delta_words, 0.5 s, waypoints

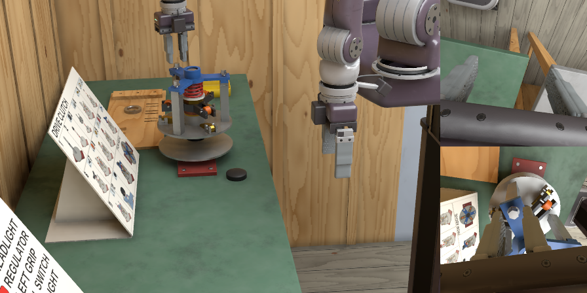R -135 599 1865, 0 100 0, 93 0 37, 27. L 198 606 1238, 0 100 0, 9 0 -100, 94. Base. Camera 856, -1 42 91, 100 3 0

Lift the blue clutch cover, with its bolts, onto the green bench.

R right 40 up 25 near 63 cw 44 open 35 L right 1 near 1 tipaway 0
